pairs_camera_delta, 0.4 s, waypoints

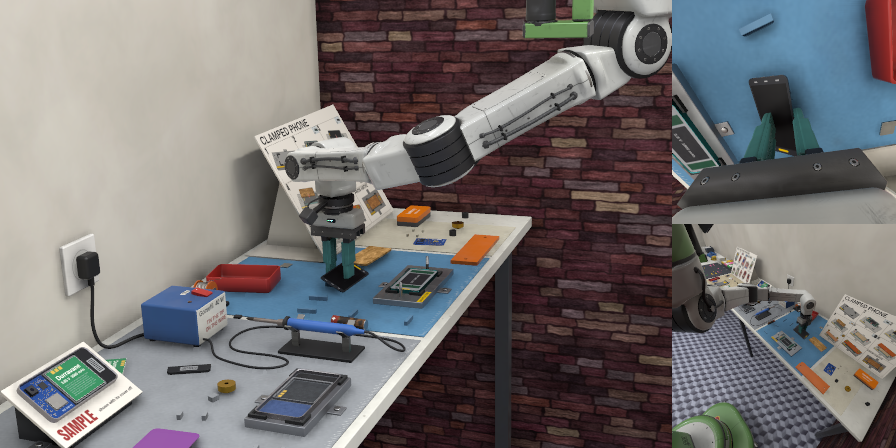R 8 91 1909, 5 96 27, -89 -8 45, 28. Base. Camera 1448, -4 -96 -27

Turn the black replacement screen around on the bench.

position x=+0 y=+0 z=+0 rotation rx=-0.1 ry=+0.1 rz=-0.2 grip=-4 | base forward=+0 left=+0 turn_left=+0.0
